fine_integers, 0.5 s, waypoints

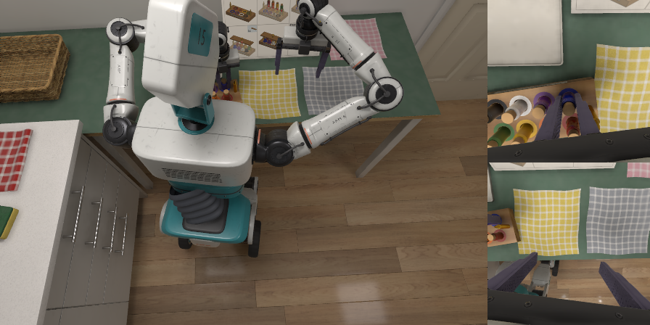R 356 -285 217, 0 0 -100, 0 -100 0, 128. L 406 -10 47, 0 0 -100, 30 -95 0, 25. Base. Camera -346 -195 1002, 40 6 -92, 12 -99 -2
35581,-28495,21671,-31399,-10,-8,12800,40602,-957,4691,31017,4739,-23,2545,0,0,0

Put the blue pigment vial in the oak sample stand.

35588,-28506,21651,-31400,-11,-7,12800,40631,-963,4478,31009,4747,-19,3945,-7,2,0
